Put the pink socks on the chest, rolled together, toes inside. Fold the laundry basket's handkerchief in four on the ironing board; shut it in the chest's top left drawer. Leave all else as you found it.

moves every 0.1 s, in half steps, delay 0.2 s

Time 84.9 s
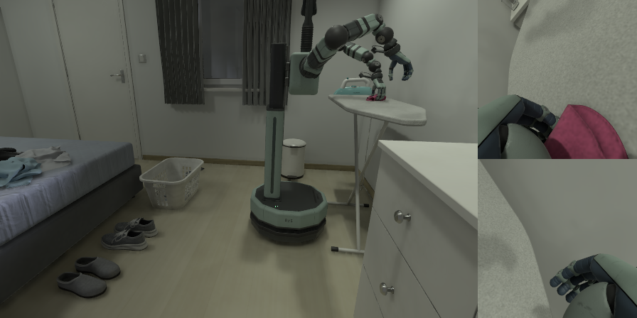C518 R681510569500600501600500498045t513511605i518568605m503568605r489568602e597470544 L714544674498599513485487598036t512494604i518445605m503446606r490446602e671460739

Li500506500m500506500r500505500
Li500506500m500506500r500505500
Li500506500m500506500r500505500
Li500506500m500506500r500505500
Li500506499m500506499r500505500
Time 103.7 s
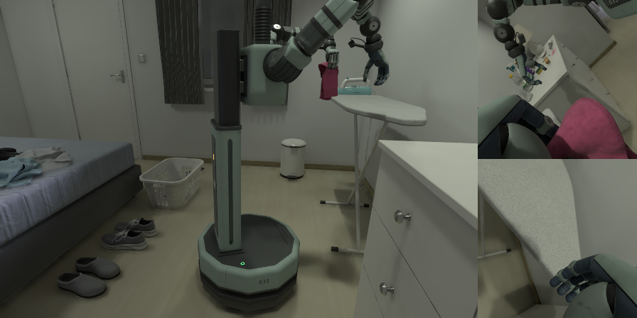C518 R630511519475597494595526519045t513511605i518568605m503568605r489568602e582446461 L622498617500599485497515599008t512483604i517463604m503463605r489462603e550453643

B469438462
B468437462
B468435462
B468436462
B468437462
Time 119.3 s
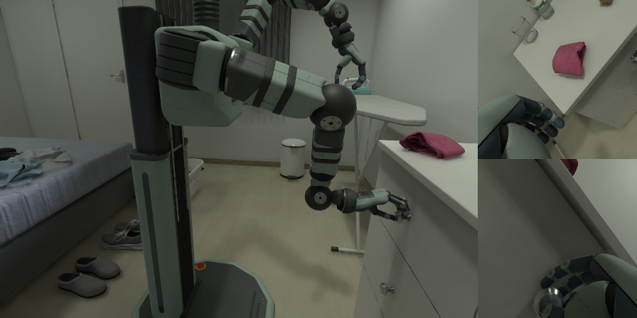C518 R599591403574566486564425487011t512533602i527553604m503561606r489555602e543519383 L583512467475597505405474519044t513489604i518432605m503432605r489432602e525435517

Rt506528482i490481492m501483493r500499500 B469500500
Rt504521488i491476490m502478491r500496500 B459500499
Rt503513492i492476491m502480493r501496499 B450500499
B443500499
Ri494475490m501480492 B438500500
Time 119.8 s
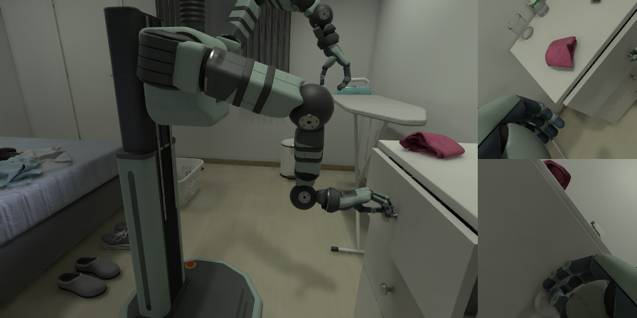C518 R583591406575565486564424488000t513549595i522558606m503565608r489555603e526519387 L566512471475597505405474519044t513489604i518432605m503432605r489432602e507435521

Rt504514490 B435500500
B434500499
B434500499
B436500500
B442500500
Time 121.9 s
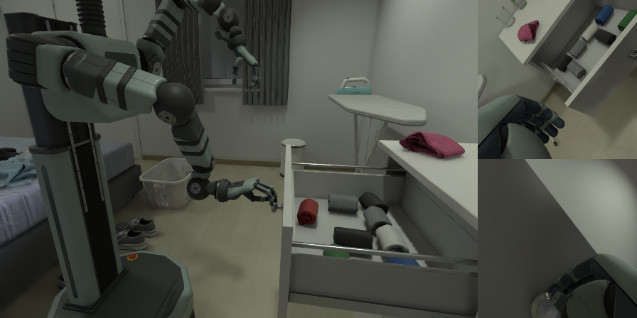C518 R519589419576563486562422489000t513550595i514559606m503561606r490552602e462519399 L502512483475597505405474519044t513489604i518432605m503432605r489432602e445435532

R497498499500500500500
hold
hold
hold
Rt504512492
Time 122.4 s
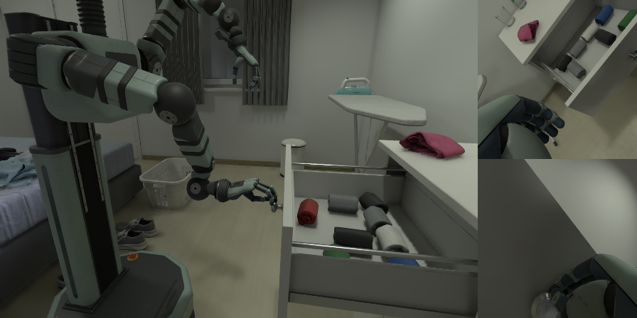C518 R519589419576563486562423490000t513550595i514559606m503560606r490552602e463518399 L502512483475597505405474519044t513489604i518432605m503432605r489432602e444435533

Rt503507495i503477491m501487495r500501500
Rt501489505i503488496m501495498r500507501
Rt500469509i503502499m500503499r500511501
Rt499464509i502512501m500508500r500511500
Rt499471506i501513501m500509501r500508500
Ri501509501
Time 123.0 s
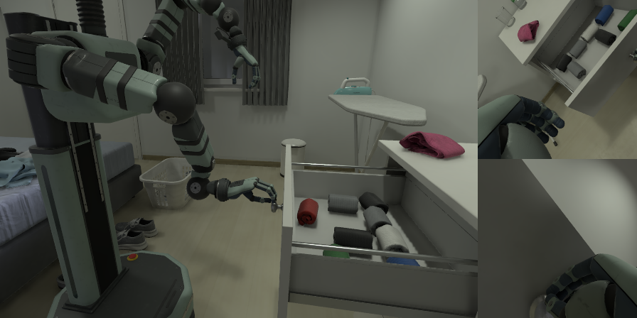C518 R519589419576563486562422489019t513528603i517558605m503562605r490562603e462519399 L502512483475597505405474519044t513489604i518432605m503432605r489432602e444435533

Ri501503500m500502500r500502500
hold
Rm500499500
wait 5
R496498500
R493494499
R484488500501502502500
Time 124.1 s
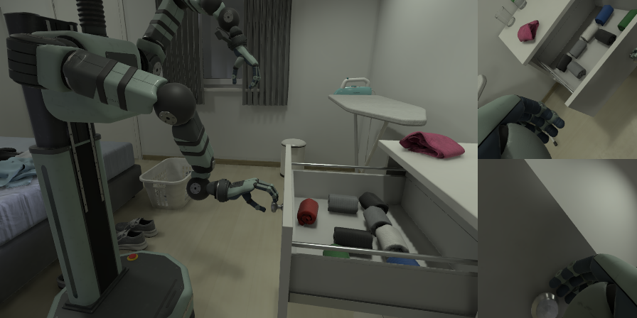C518 R519589419576563486562422489040t513513605i518566605m503566605r490566602e462519399 L502512483475597505405474519044t513489604i518432605m503432605r489432602e444435533

R471476502
R465466503501498506500
R470456498502496512500
R481450494501492520500 L501508493
R492450493503488528500 L505522484
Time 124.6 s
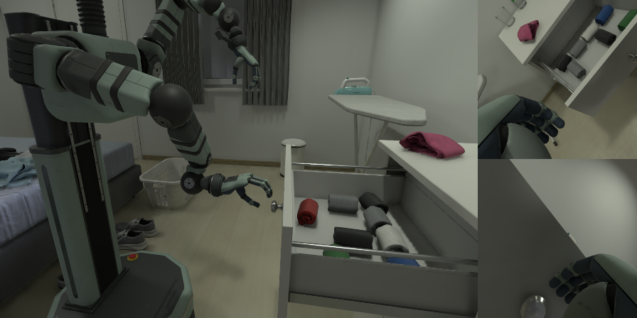C518 R513584419574566487565425489040t513513605i518566605m503566605r490566602e462516388 L502512483475597505405474519044t513489604i518432605m503432605r489432602e444435533

R499452494503486532500 L513542473
R499452489503488535500e512324578 L520560460500498500500
R500452484501490536500e486316589 L520562460
R500452479500492534500 L515552465
R500450482500490534500 L509532475
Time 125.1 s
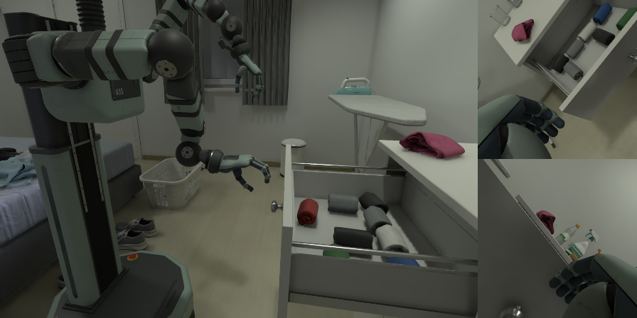C518 R511572417554584495584446495040t513513605i518566605m503566605r490566602e463479397 L506523476474597505405474519044t513489604i518432605m503432605r489432602e454438525

R500450487503488535500 L502514487
R498448488505490536500t500498500i500502500m500502500r500502500
R492446486505494536500 L497500499
R485442481504500534500
R474436473503506532500
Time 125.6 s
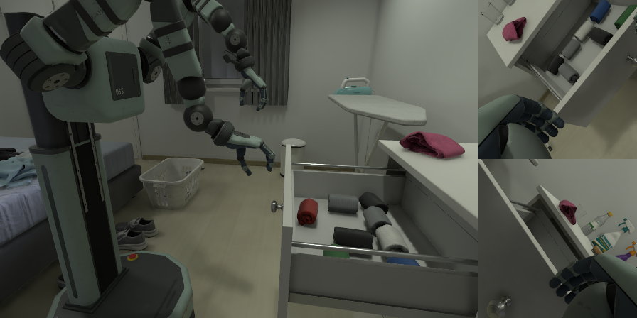C518 R510559413524597500597476503042t513512605i518567605m503566605r490567602e450451400 L508529472475597505405474519044t513489604i518432605m503432605r489432602e458440521

R465432469503514532500
R460430467502518533500 L497498499
R459430465502518533500
R461430464502518533500
R465440469502516529500
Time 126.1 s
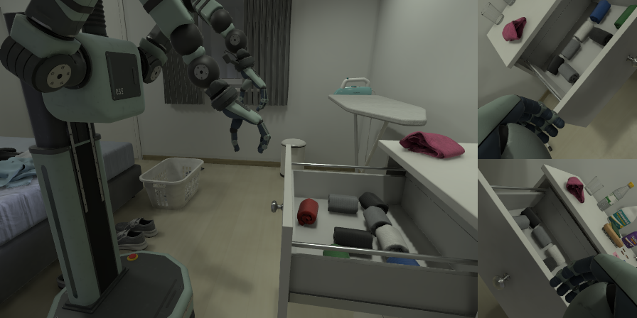C518 R501542405495600502600506493044t513511605i518568605m503568605r490568602e434436396 L508529472475597505405474519044t513489604i518432605m503432605r489432602e458440521

R471452475503514523500
R480470484501508515500
R492486493499504507500
hold
R498500501
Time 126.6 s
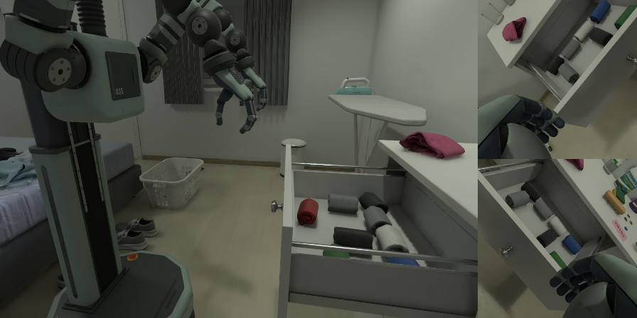C518 R493529399475597505595526482044t513511605i518568605m503568605r490568602e426431394 L508529472475597505405474519044t513489604i518432605m503432605r489432602e458440521

hold
hold
hold
R499500498
hold
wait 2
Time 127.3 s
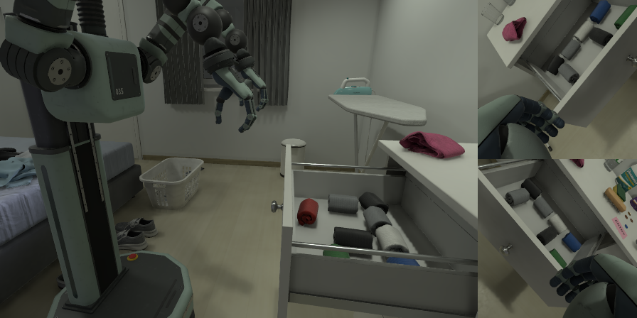C518 R494529398474597505595526481044t513511605i518568605m503568605r490568602e426431394 L508529472475597505405474519044t513489604i518432605m503432605r489432602e458440521

hold
B502502502
B506505507
B510509513
B515513519
B519516524
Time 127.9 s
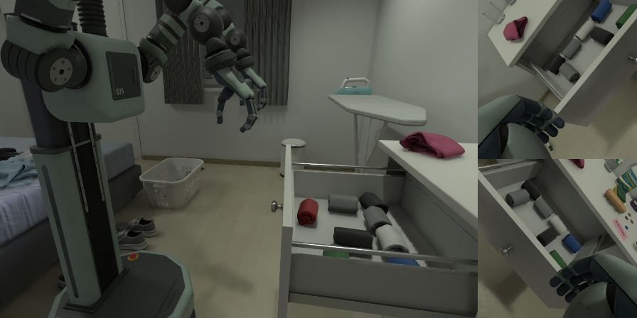C518 R495529400475597505595526482044t513511605i518568605m503568605r490568602e428431395 L509529473475597505405475518044t513489604i518432605m503432605r489432602e459440522

B523520529
B526523533
B529527538
B532530542
B536533546
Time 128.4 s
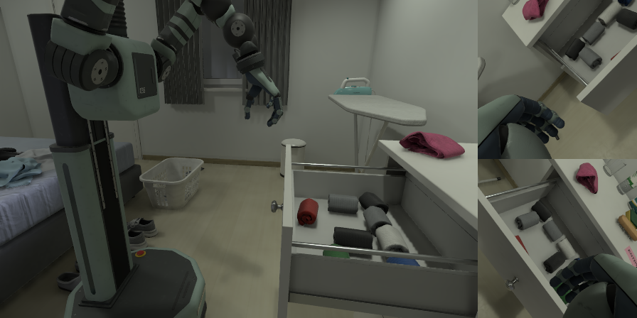C518 R515529421474597502596526492044t513511605i518568605m503568605r490568602e451431411 L521529496474597502404474507044t513489604i518432605m503432605r489432602e466440541

B539536551
B541539554
B544541558
B546543561
B548546564
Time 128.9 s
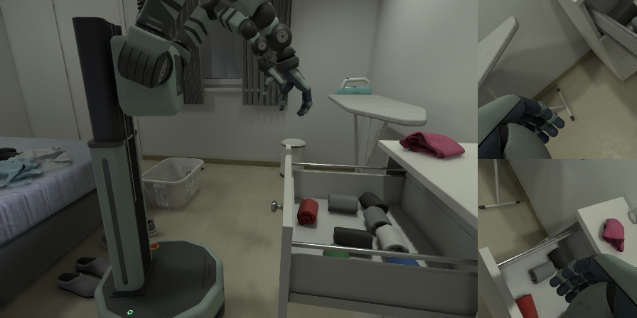C518 R543529462474597497596526511044t513511605i518568605m503568605r490568602e483431441 L535529536474597497404474489044t513489604i518432605m503432605r489432602e472440572

B550548566
B551549567
B552550569
B553551571
B553551571
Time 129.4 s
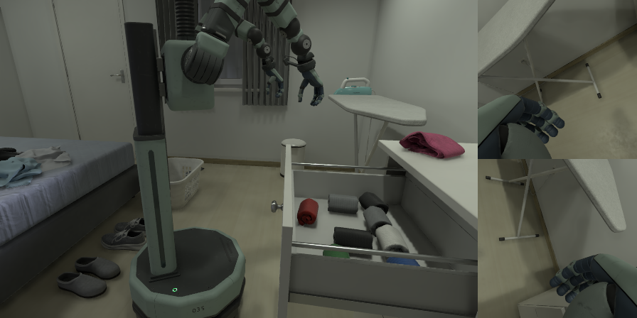C518 R565529515475597492591526531044t513511605i518568605m503568605r490568602e509431478 L541529586476597492409474469044t513489604i518432605m503432605r489432602e473440604

B553551571
B554552571
B553551571
B552551570
B551550568
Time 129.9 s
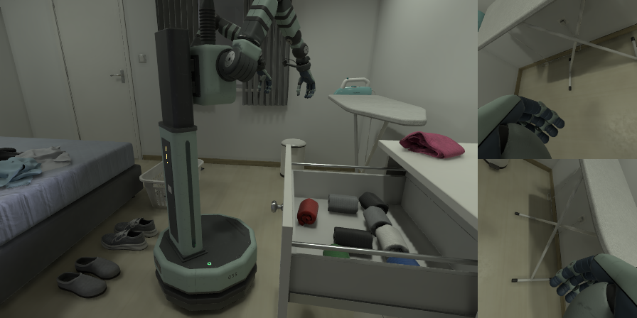C518 R576529592479597485578526557044t513511605i518568605m503568605r490568602e534431546 L532529653479597485422474443044t513489604i518432605m503432605r489432602e460440653

B551548566
B549546564
B547544562
B545543560
B542540556
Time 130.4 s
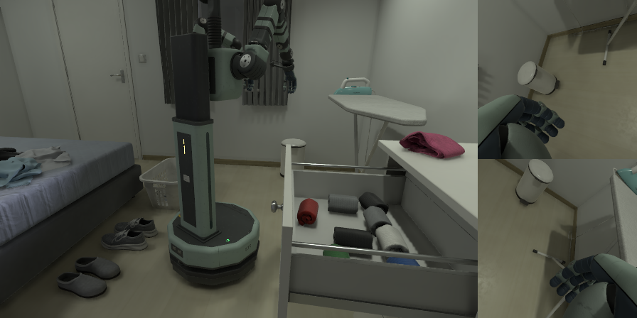C518 R566529658483597480561526574044t513511605i518568605m503568605r490568602e538431602 L508529706484597480439474425044t513489604i518432605m503432605r489432602e439440688

B540537552
B537535549
B534532545
B531528541
B528525536
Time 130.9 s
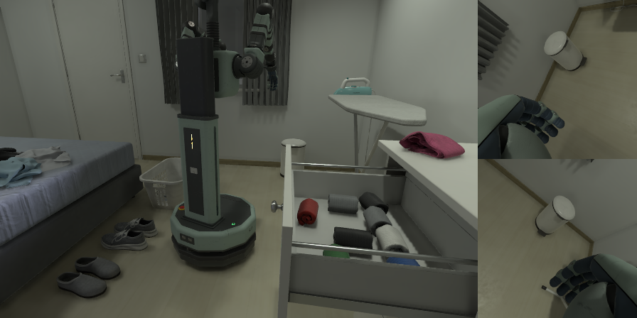C518 R547529708488597477545526585044t513511605i518568605m503568605r490568602e531431645 L481529743488597477455474415044t513489604i518432605m503432605r489432602e417440710

B525522531
B520518526
B516514521
B512510515
B508507510
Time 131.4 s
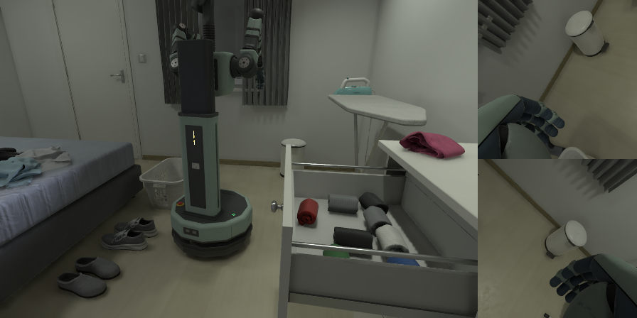C518 R531529735491596475535526590044t513511605i518568605m503568605r490568602e523431669 L461529762491597476465474410044t513489604i518432605m503432605r489432602e403440721

B504503505
B502500503
B503497507
B505495513
B508493520
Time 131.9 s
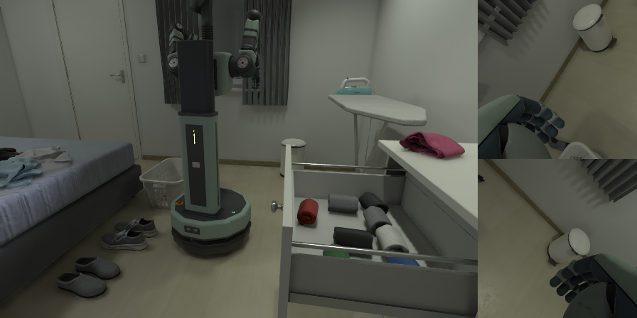C518 R527529741491597475532526591044t513511605i518568605m503568605r490568602e522431674 L456529765492597476468474409044t513489604i518432605m503432605r489432602e401440723

B510491526
B513489532
B515487538
B517485544
B519483549
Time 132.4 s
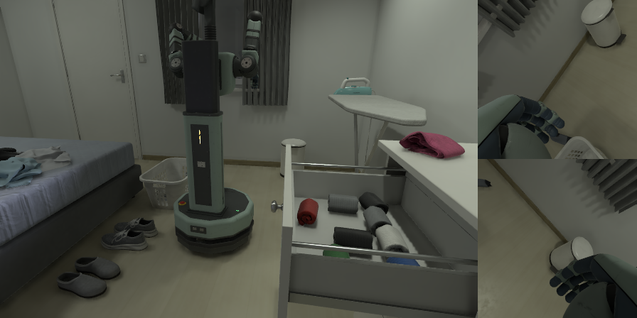C518 R524529751494597475523526594044t513511605i518568605m503568605r490568602e525431685 L451529769494597475477474406044t513489604i518432605m503432605r489432602e399440721

B522481555
B524480560
B525479564
B527478567
B528476571
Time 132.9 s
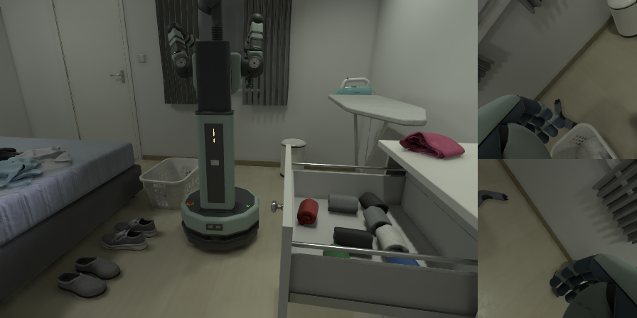C518 R513529771499597474504526596044t513511605i518568605m503568605r490568602e528431708 L438529774499597474496474403044t513489604i518432605m503432605r489432602e397440716

B530475575
B531474578
B533474580
B533473582
B534472584
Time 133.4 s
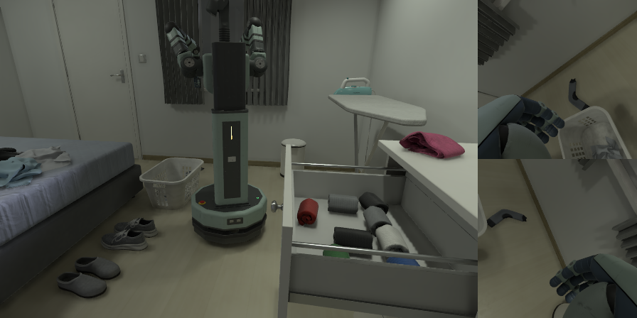C518 R495529792505597475480526594044t513511605i518568605m503568605r490568602e525431732 L421529776505597475520474405044t513489604i518432605m503432605r489432602e396440711

B534472586
B535472585
B535472585
B534472584
B534473585
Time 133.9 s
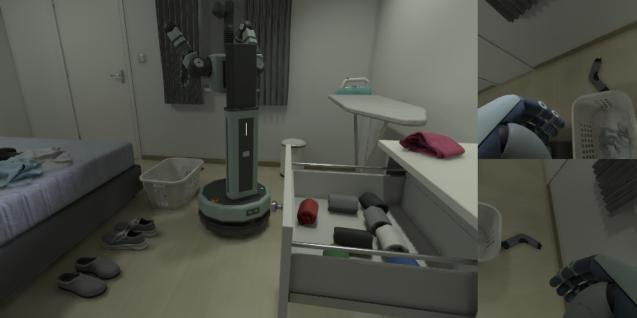C518 R461529813514597478449526582044t513511605i518568605m503568605r490568602e509431770 L398529773514597478551474418044t513489604i518432605m503432605r489432602e396440702

B533473583
B532474581
B531474578
B530475575
B529476572
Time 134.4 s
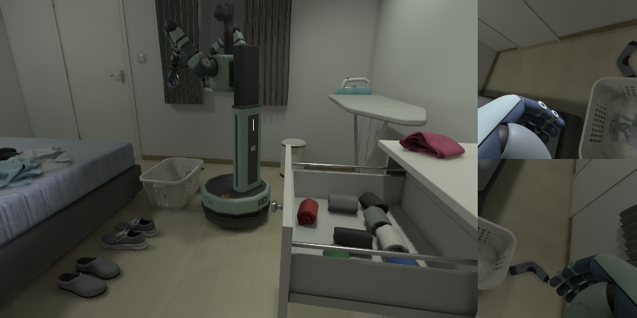C518 R430529821520597483428526564044t513511605i518568605m503568605r490568602e490431790 L380529764519597483572474436044t513489604i518432605m503432605r489432602e399440697

B528477569
B526478564
B524480560
B522481555
B519483550
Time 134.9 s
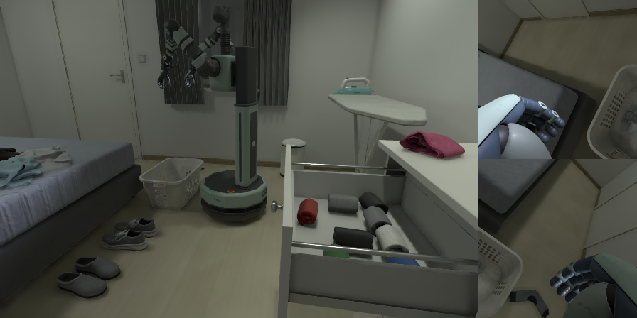C518 R397529819524597489413526541044t513511605i518568605m503568605r490568602e462431808 L366529751523597489588474459044t513489604i518432605m503432605r489432602e403440691

B517485545
B515487540
B513488534
B511490528
B508492521
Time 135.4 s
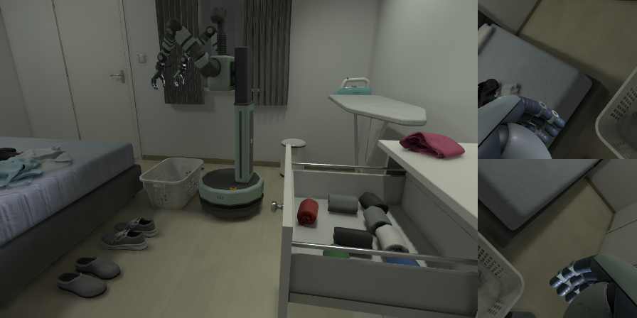C518 R378529813525597493407526525044t513511605i518568605m503568605r490568602e445431813 L359529741525597493593474475044t513489604i518432605m503432605r489432602e406440688

B506495515
B503497508
hold
hold
hold
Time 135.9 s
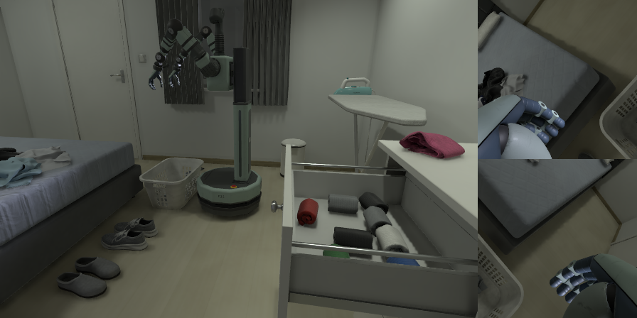C518 R372529811526597495405526519044t513511605i518568605m503568605r490568602e440431814 L357529737525597495595474481044t513489604i518432605m503432605r489432602e407440688

hold
hold
hold
R503506501e497508499 L503504501e498508501
R503514501e497518499 L503514501e498518501
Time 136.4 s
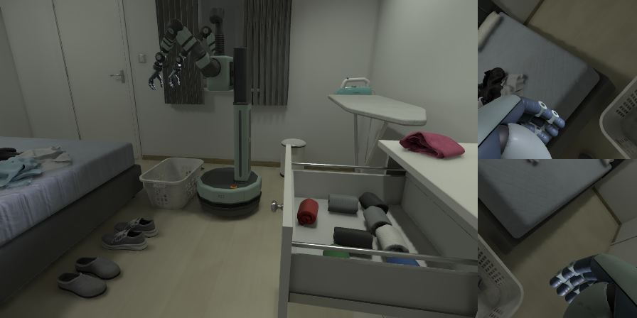C518 R372529811526597495405526519044t513511605i518568605m503568605r490568602e440431815 L357529737525597495595474481044t513489604i518432605m503432605r489432602e407440688

R502522499e498526501 L502524499e498526501
R502530499e498534501 L502532499e498534501
R502540499e496542500 L503538501e498540501
R503546501e494546501 L503546501e496544502
R503554501e489548501 L502552499e493548504
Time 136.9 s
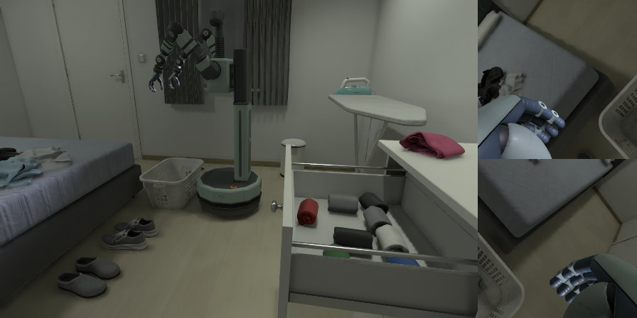C518 R372535811526597495405526519044t513511605i518568605m503568605r490568602e440439815 L357535737525597495595474481044t513489604i518432605m503432605r489432602e407447688

R503548501e494546501 L502546499e495546503
R502544499e496544500 L503544501e496546502
R502538499e497542499 L503540501e496544502
R503536501e498542501 L502538499e498542501
R503538501e498542501 L502538499e498542501
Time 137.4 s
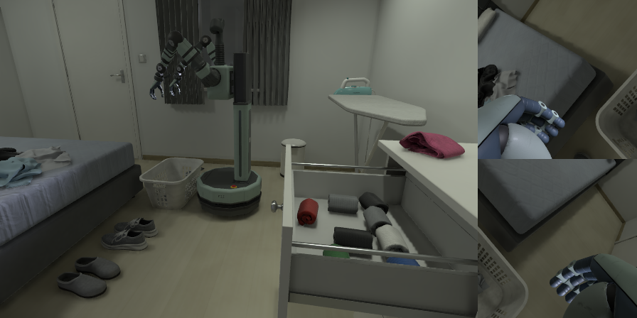C518 R372549811526597495405526519044t513511605i518568605m503568605r490568602e439451815 L357548737525597495595474481044t513489604i518432605m503432605r489432602e406459688

R502538499e497542499 L503536501e498540501
R502540499e496542500 L503540501e496542502
R501538502e496542500 L502540499e499542503
R501538502e498542501 L502538499e499542503
R502540499e497544499 L503538501e498542501
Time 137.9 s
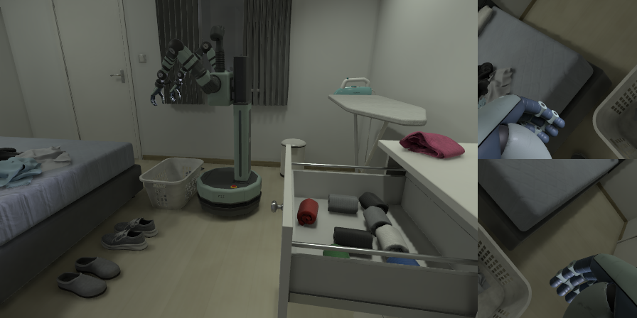C518 R372559811526597495405526519044t513511605i518568605m503568605r490568602e439462815 L357559737525597495595474481044t513489604i518432605m503432605r489432602e406470688

R502540499e498544501 L503538501e498544501
R502540499e498544501 L502542499e498544501
R503542501e498544501 L500542500e496544502
R503542501e496544500 L503542501e496544502
R503538501e497542499 L503538501e499542503
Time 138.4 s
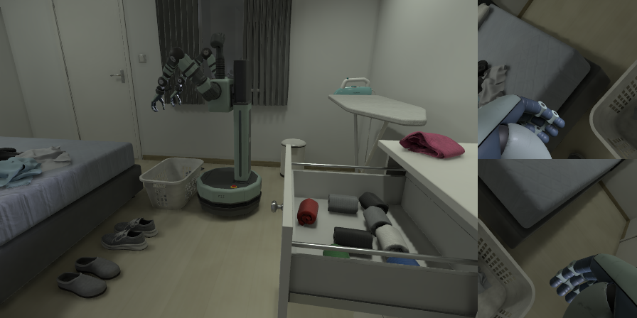C518 R372570811526597495405526519044t513511605i518568605m503568605r490568602e439471815 L357569737525597495595474481044t513489604i518432605m503432605r489432602e406479688

R502538499e497542499 L502538499e499542503
R502540499e496544500 L502540499e498542501
R502540499e496544502 L503540501e498542501
R501538502e498542501 L501538502e498542501
R501540502e497542499 L500538500e498542501
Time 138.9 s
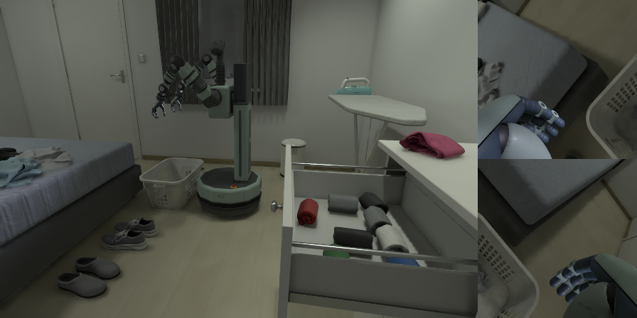C518 R372582811526597495405526519044t513511605i518568605m503568605r490568602e439484815 L358582737525597495595474481044t513489604i518432605m503432605r489432602e406493688

R503538501e497542499 L502538499e498542501
R502540499e498542501 L502540499e498542501
R502536499e500542500 L503536501e501542502
R502528499e504540500 L503528501e504538500
R503518501e503528501 L503518501e503528501
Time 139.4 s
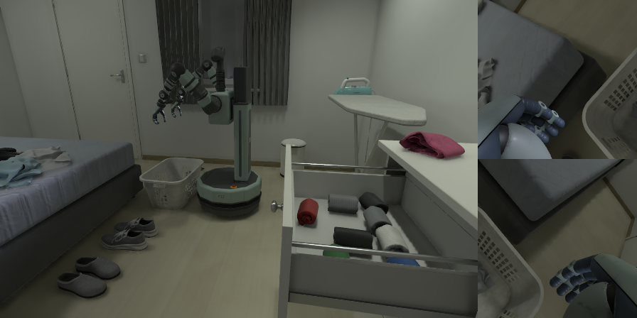C518 R372592811525597495405526519044t513511605i518568605m503568605r490568602e439493815 L357592737525597495595474481044t513489604i518432605m503432605r489432602e406502688

R503510501e498516501 L500510500e498516501
hold
hold
hold
L503500501
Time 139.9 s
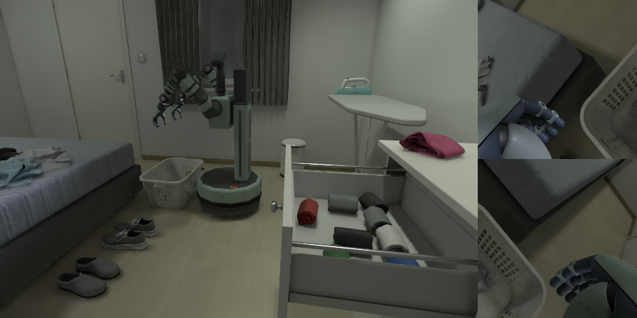C518 R372596811526597495405526519044t513511605i518568605m503568605r490568602e440499815 L357596737525597495595474481044t513489604i518432605m503432605r489432602e407508688

hold
R502502499
R500508500e496510500 L502506499e498508501
R500516500e497518499 L502516499e498518501
R503524501e497528499 L502526499e498528501
R503532501e498534501 L501532502e498536501
R502540499e496542502 L503540501e496542502
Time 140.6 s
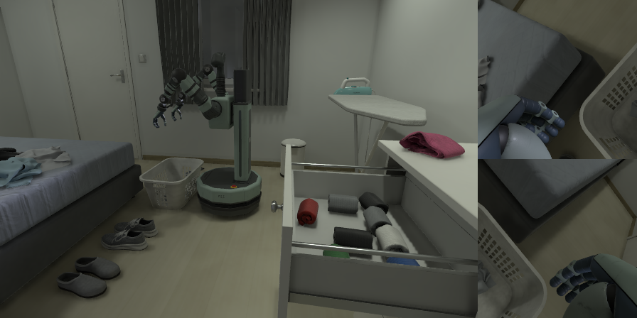C518 R372599811526597495405526519044t513511605i518568605m503568605r490568602e440502815 L357599737525597495595474481044t513489604i518432605m503432605r489432602e407511688

R500548500e494546501 L502548499e495546503
R500552500e491548500 L502552499e495546503
R502548499e493546499 L500548500e495546503
R503542501e497542499 L500542500e496544502
R503538501e498542501 L502540499e498542501
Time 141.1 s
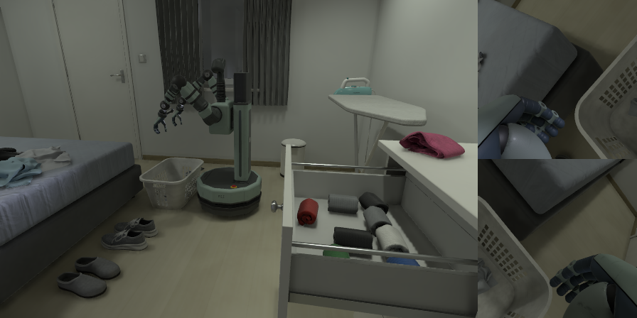C518 R372612811526597495405526519044t513511605i518568605m503568605r490568602e439514815 L358611737525597495595474481044t513489604i518432605m503432605r489432602e406523688

R502540499e498542501 L503540501e498542501
R502538499e498542501 L503538501e498542501
R500540500e497542499 L502540499e498542501
R500538500e497542499 L500538500e498542501
R503538501e498542501 L500536500e498542501
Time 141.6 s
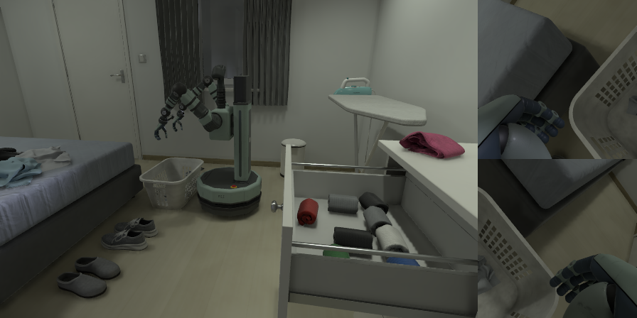C518 R372623811526597495405526519044t513511605i518568605m503568605r490568602e439525815 L358623737525597495595474481044t513489604i518432605m503432605r489432602e406534688

R503540501e498542501 L503538501e498542501
R502540499e497542499 L503540501e498542501
R500538500e497542499 L500538500e498542501
R500538500e498542501 L500540500e498542501
R503542501e496544502 L502542499e498542501
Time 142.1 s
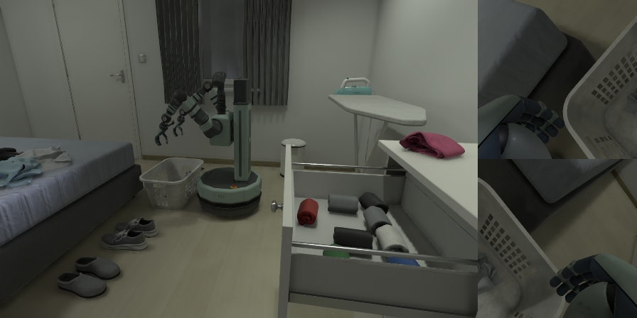C518 R372633811526597495405526519044t513511605i518568605m503568605r490568602e439534815 L358633737525597495595474481044t513489604i518432605m503432605r489432602e406543688

R502540499e498542501 L502540499e499542503
R500540500e497542499 L500538500e498542501
R500538500e497542499 L501538502e498542501
R501540502e498542501 L503538501e498542501
R503540501e498542501 L502540499e498542501
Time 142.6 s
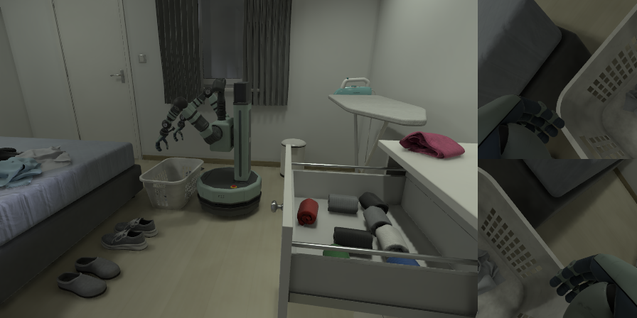C518 R372644811525597495405526519044t513511605i518568605m503568605r490568602e439545815 L357644737525597495595474481044t513489604i518432605m503432605r489432602e406554688

R502540499e498542501 L502540499e498542501
R500538500e500542500 L500538500e498542501
R500538500e498542501 L501538502e499542503
R502540499e497542499 L501540502e498542501
R502536499e500540500 L502536499e500540500
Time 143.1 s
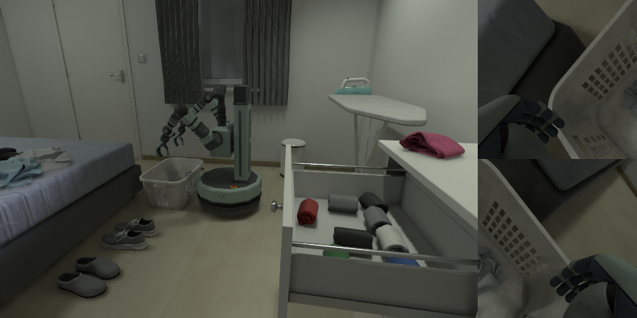C518 R372656811526597495405526519044t513511605i518568605m503568605r490568602e439559815 L357656737525597495595474481044t513489604i518432605m503432605r489432602e406567688

R501528502e504538500 L502528499e504538498
R501518502e504530500 L502520499e504528500
R502512499e500516500 L500510500e501516502
hold
hold
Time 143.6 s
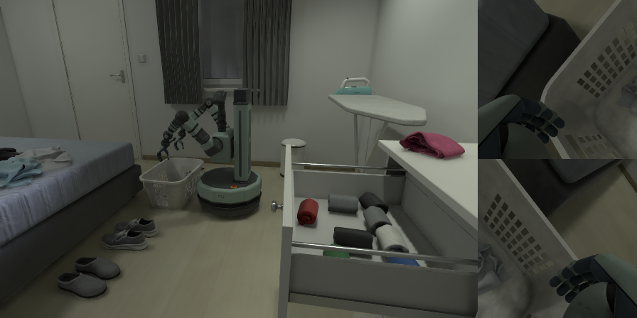C518 R372664811526597495405526519044t513511605i518568605m503568605r490568602e440567815 L358664737525597495595474481044t513489604i518432605m503432605r489432602e407575688

hold
R501500502
hold
R496506500t500504500i499497500m500497500r500497500 L498508505501502502500t500497500i500503500m500503500r500503500
R485520501500498504500t500506500i499495500m500495500r500495500 L490522519502506504500t500495500i500505500m500505500r500505500
R472538503502496508500m500495500r500495500 L480538535503510505500m500505500r500505500
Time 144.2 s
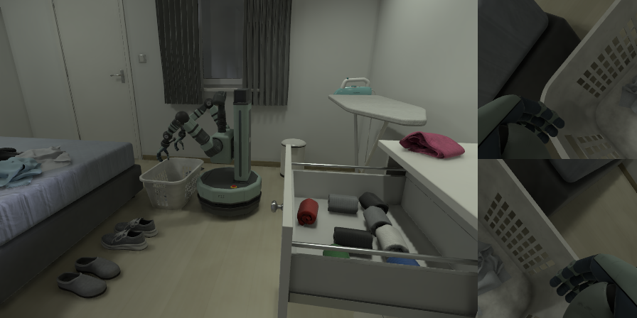C518 R372665811525597495405526519043t513512605i518567605m503567605r490567602e439567815 L357664738525597495595475480043t513488604i518433605m503433605r489432602e407575688

R462552505501494511500t500505500i500495500m500495500r500495500 L472552549505512509500t500496500i500505500m500505500r500505500
R454562504499494512500i500498500m500499500 L467562558506516511500t500497500i500504500m500504500r500504500
R451566506500494513500t501515497i500491499m500495499 L467566561505516513500t500500501i500501500m500501500
R451566506502492512500t500501500i500498500m500498500 L466566559505516513500t500494500i500503500m500502500
R454568504502492512500t501511498i500493499m500495499 L467568556507516512500t500499500i500501500m500501500
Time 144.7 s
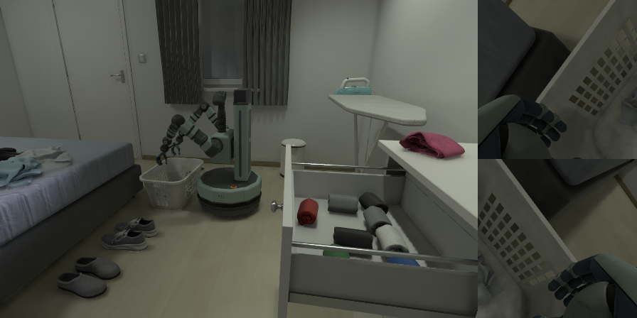C518 R361679812517599496403517515028t513520604i517560605m503561605r490561602e426576816 L349679751516599496593483468031t513483604i518439605m503440605r489439602e396584699

R461572503502494512500t499494501i500502500m500501500 L470572550506514511500t500496500i500502500m500502500
R469580501501496511500m500501500 L476580540505510509500t500501500i500500501m500500499
R478588498500498509500 L486588528504506507500i500499500m500499500
R486594496501500506500 L492594515503502505500t500501500i500499500m500499500
R493596495501500506500 L496596509501500506500
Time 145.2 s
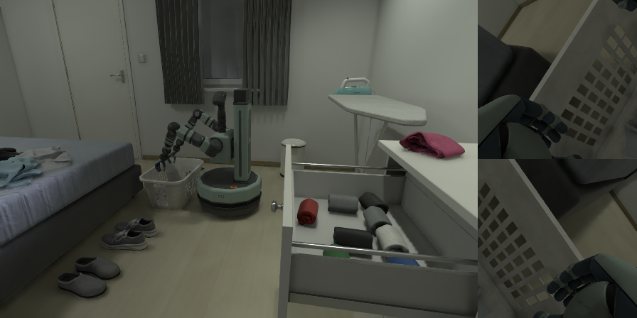C518 R351700812507600498401508510026t512520604i517559605m503559605r490560602e412593817 L342700763508600498590492457028t513481605i518440606m503441605r489440602e386600710

R494598494 L497598506501500506500e476582519
R494598494500500504500 L497600506
R493598495503500505500 L495600507502500504500i500501500
R494596497503500505500 L495596507501500506500
R495596496500500504500 L497596506501500506500
